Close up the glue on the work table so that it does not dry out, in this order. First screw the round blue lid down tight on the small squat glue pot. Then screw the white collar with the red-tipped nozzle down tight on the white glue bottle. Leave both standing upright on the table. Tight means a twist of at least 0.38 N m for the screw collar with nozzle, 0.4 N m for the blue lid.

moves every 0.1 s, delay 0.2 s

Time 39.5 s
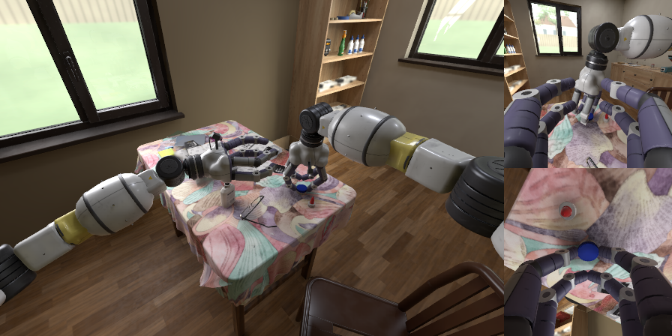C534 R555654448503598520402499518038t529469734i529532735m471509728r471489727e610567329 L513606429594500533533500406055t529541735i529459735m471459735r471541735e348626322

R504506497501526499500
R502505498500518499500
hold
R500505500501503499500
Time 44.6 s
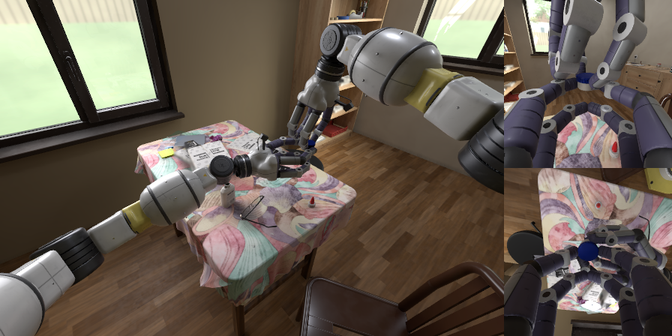C535 R548598445484598513434500425038t529469734i529533735m471509728r471489727e605541327 L552612440594500533533500406033t529527734i529468735m471490728r471510728e383628337

R502500501500510500500i498454480
R502500501500512500500i498454480
R502499501500512500500i498454480
R502499502500512500500i498454480 L499500501i500547479
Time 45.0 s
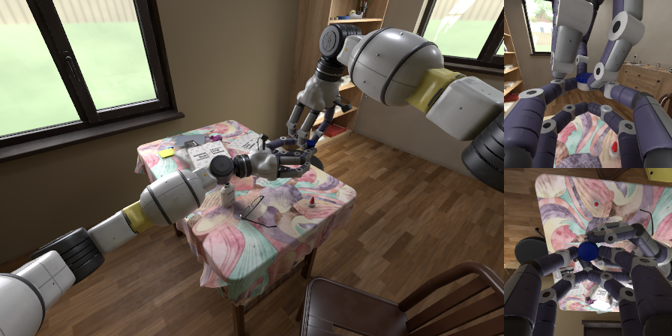C535 R549598446486598516424499435038t529469734i529533735m471509728r471489727e606541327 L552612440594500533533500406033t529527734i529468735m471490728r471510728e383628337

R502500502500512500500i498454480
R502500501500512500500i498454480
R502500500500512500500i498454480
R502499500500513500500i498454480
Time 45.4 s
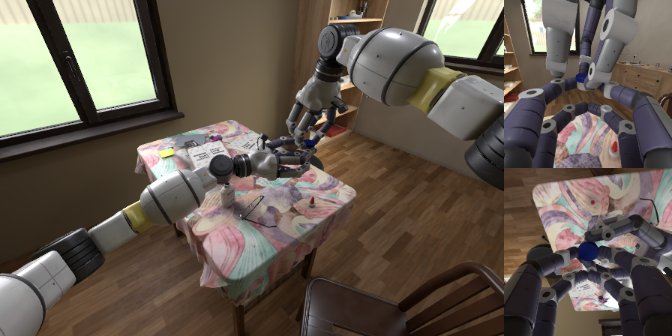C535 R550598447488598518415499447038t529469734i529533735m471509728r471489727e607541327 L552612440595500532532500405033t529526734i529467735m471490728r471510728e383628337

R502500501500513500500i498454480
R502500500500510500500i498454480
R501500500499506500500i498454480 Lt500472489
R501500500499505500500i498454480
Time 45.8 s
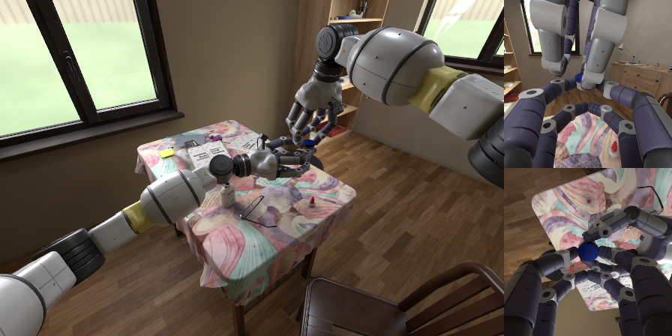C535 R551598447492598520407500462038t528469734i529533735m471509728r471489727e608540327 L552612440595500532532500405033t529525733i529466736m471490728r471510728e383628336

R500500500500500500500i498454480 L500500500500500500500
Ri497454480
Ri497454480
R500500500500501500500i497454480
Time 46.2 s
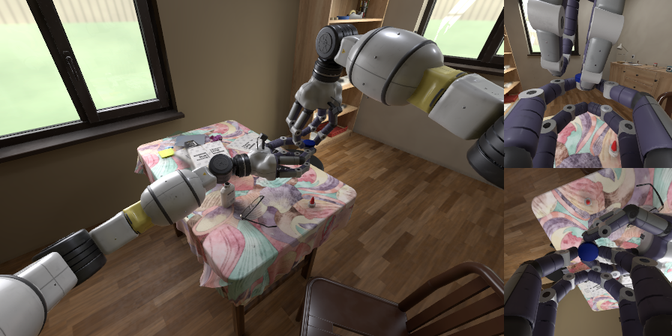C535 R551598447492598519407499463038t528469734i529533735m471509728r471489727e608540327 L552612439595500530530500405033t529525734i529466736m471490728r471510728e384629336

Ri497454480
R500500500500502500500i497454480 Lt500481493i500536486m500517492r500483492
Ri497454480 Lt500494498i500511497m500505498r500495498
Ri497454480 Lt500501500i500499500m500499500r500501500
